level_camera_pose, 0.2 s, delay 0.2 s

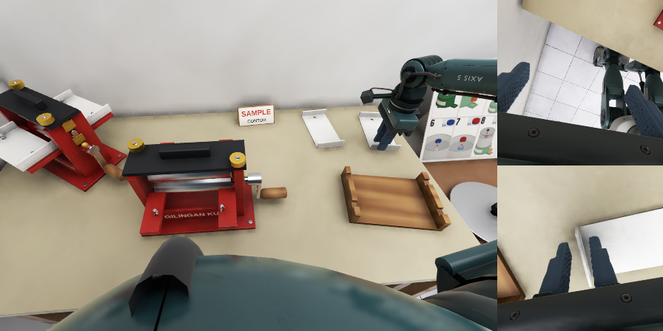R 371 470 482, 0 100 0, 6 0 100, 22. L -443 124 86, 0 100 0, 97 0 26, 110. Base. Head -15 50. Camera 501, 0 76 64, 100 0 0
R593617371500600500506500600022 L389531271500600500597500526110 B500500500 E500500

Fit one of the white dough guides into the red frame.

R592620371500600500506500600023
